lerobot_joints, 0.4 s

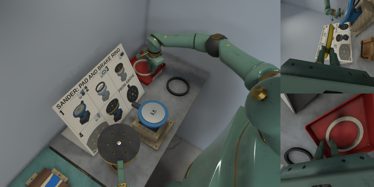R joints 74 45 -93 51 -113 81 93, 539 -440 926, 1 1 -100, 94 -35 0, 20. L joints -21 30 -7 131 106 -32 28, 351 125 1084, 63 -78 1, 0 -2 -100, 16. Torso joints 438. Base. Camera 209 309 1810, 27 -53 -81, -85 -52 6
{"right_j1.pos": 74.0, "right_j2.pos": 44.9, "right_j3.pos": -92.6, "right_j4.pos": 50.8, "right_j5.pos": -113.1, "right_j6.pos": 81.1, "right_j7.pos": 93.3, "right_grip.pos": 18, "left_j1.pos": -21.5, "left_j2.pos": 30.3, "left_j3.pos": -6.9, "left_j4.pos": 131.3, "left_j5.pos": 105.7, "left_j6.pos": -32.2, "left_j7.pos": 28.1, "left_grip.pos": 14, "t1.pos": 437.9, "forward.pos": 0.0, "left.pos": 0.0, "turn_left.pos": 0.0}

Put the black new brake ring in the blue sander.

{"right_j1.pos": 78.6, "right_j2.pos": 62.5, "right_j3.pos": -94.0, "right_j4.pos": 82.1, "right_j5.pos": -119.3, "right_j6.pos": 85.5, "right_j7.pos": 106.2, "right_grip.pos": 18, "left_j1.pos": -21.5, "left_j2.pos": 30.1, "left_j3.pos": -6.9, "left_j4.pos": 131.2, "left_j5.pos": 106.0, "left_j6.pos": -32.3, "left_j7.pos": 27.8, "left_grip.pos": 0, "t1.pos": 437.9, "forward.pos": 0.0, "left.pos": 0.0, "turn_left.pos": 0.0}
